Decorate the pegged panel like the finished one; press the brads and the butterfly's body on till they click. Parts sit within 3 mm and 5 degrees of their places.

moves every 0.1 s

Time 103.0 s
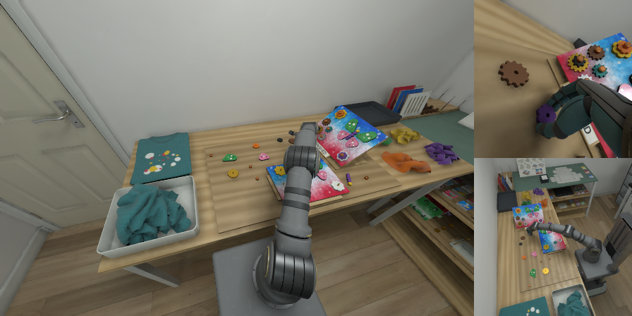C546 R596654413500600500571500571032t513515605i518560606m503560605e545586325

Rt500508499i500496499m500499499
Rt501516497i499492498m500497499
Rt502521495i499489497m500494498
hold
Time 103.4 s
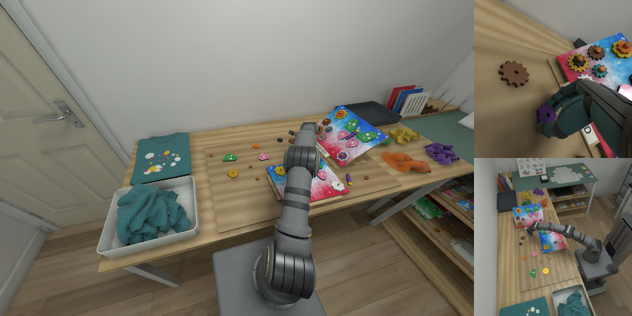C546 R596654412500600500571500571030t513517604i518559605m503560605e545586325

R501496500i500487497m500492498
R501489500
R502476495t501516496i499489497m501493498
R503461488
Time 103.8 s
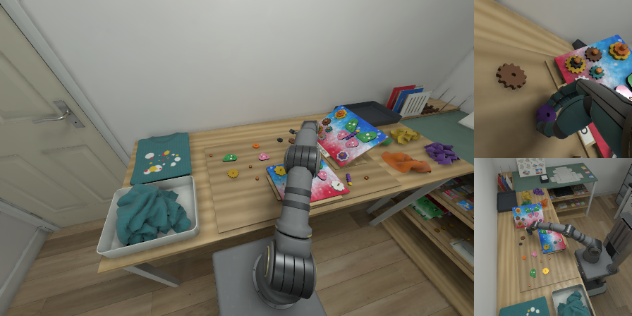C546 R596651412500600500571500571029t513517604i518559605m503559605e545585324

R506457474m501494498
R510464458
R513478444
R515491436t501515497i500492498m500495499
